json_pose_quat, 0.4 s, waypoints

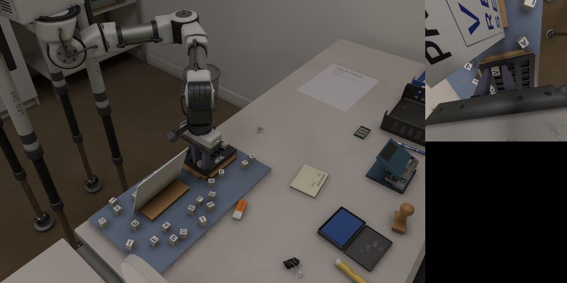R 715 28 802, 0 0 -100, -100 9 0, 25. Camera 1153 -535 1494, -44 62 -65, 81 58 1
{"arm": {"position": [0.715, 0.028, 0.802], "rotation": [0.000, -0.674, 0.739, -0.003], "gripper": 0.025}}

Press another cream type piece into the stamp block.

{"arm": {"position": [0.717, 0.027, 0.824], "rotation": [0.000, -0.685, 0.729, -0.003], "gripper": 0.030}}
